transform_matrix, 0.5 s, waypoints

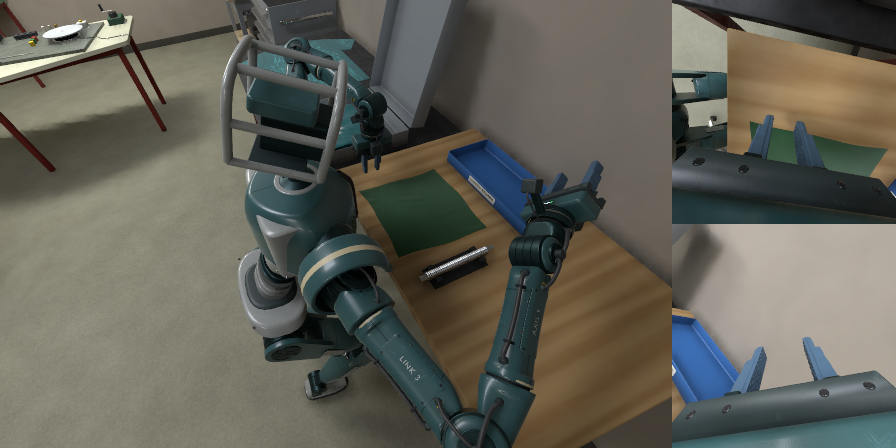R 515 -250 288, 87 49 11, 21 -56 80, 52. L 297 192 58, -1 0 -100, 100 -5 -1, 30. Base. Camera -44 -518 710, 18 62 -76, 93 -36 -7
right matrix: -0.452 0.208 0.867 0.515 0.675 -0.556 0.485 -0.250 0.583 0.805 0.111 0.288; gripper: 0.052
left matrix: 0.048 0.999 -0.011 0.297 0.999 -0.048 0.001 0.192 0.001 -0.012 -1.000 0.058; gripper: 0.030
base: 0.000 0.000 0.000

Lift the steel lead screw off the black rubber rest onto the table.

right matrix: 0.379 0.578 0.723 0.506 0.341 -0.813 0.472 -0.188 0.860 0.068 -0.505 0.175
left matrix: 0.047 0.999 -0.012 0.297 0.999 -0.047 0.001 0.192 0.000 -0.012 -1.000 0.058
